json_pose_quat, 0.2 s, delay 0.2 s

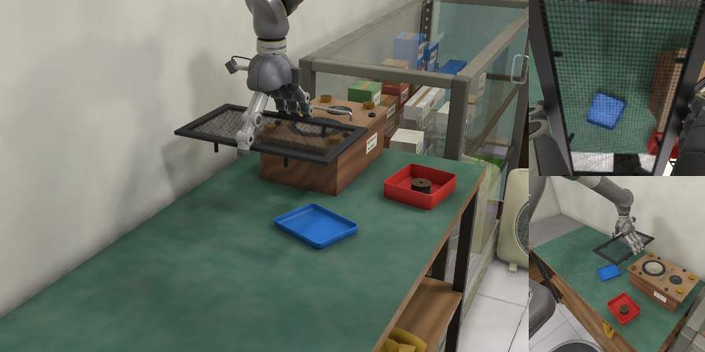R 689 -78 176, 0 0 -100, -26 -97 0, 152, tips 0 -115 159, 30 114 163, 0 114 163, -30 114 163. Base. Camera 378 1218 683, 22 -88 -41, -97 -24 -1
{"arm": {"position": [0.689, -0.078, 0.176], "rotation": [0.001, 0.991, -0.131, 0.002], "gripper": 0.152, "thumb": [0.000, -0.115, 0.159], "index": [0.030, 0.114, 0.163], "middle": [0.000, 0.114, 0.163], "ring": [-0.030, 0.114, 0.163]}, "base": [0.000, 0.000, 0.000]}

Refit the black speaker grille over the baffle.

{"arm": {"position": [0.664, -0.171, 0.201], "rotation": [0.003, 0.937, -0.350, -0.001], "thumb": [0.000, -0.088, 0.174], "index": [0.030, 0.099, 0.171], "middle": [0.000, 0.100, 0.171], "ring": [-0.030, 0.098, 0.172]}}
